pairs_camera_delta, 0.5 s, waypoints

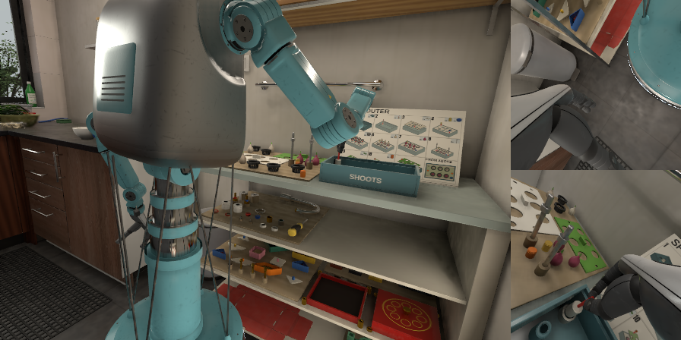R 328 -81 1034, -5 95 32, 4 -31 95, 0, tips 15 38 124, 16 55 125, 6 44 67. L -505 301 1090, -50 86 -12, -50 -40 -77, 96, tips 15 12 123, 21 -106 124, 4 -106 125. Base. Camera 1007, 4 -97 -23

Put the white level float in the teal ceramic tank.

R: position x=-1 y=+13 z=+3 grip=+1 thumb thumb_x=+1 thumb_y=+5 thumb_z=-2 index index_x=+1 index_y=-5 index_z=-2 middle middle_x=+0 middle_y=+0 middle_z=+0 | base forward=+0 left=+0 turn_left=+0.0
